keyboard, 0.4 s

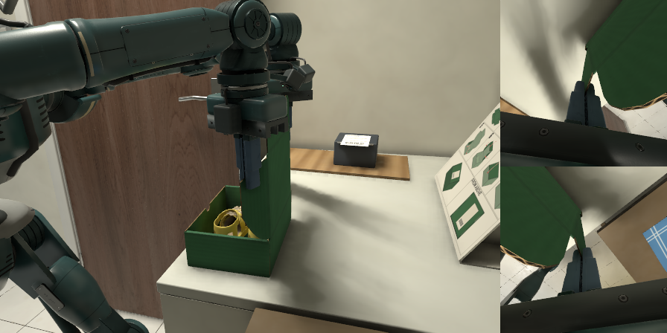R -6 195 499, 3 100 0, 73 -2 -68, 1. L 65 198 754, 2 100 0, -98 2 -21, 1. Base. Camera 382, -1 33 94, 100 3 0

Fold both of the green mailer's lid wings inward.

R> a11 f1 w17 i1 e27 l2 L> a18 f1 s7 k1 q27 l1
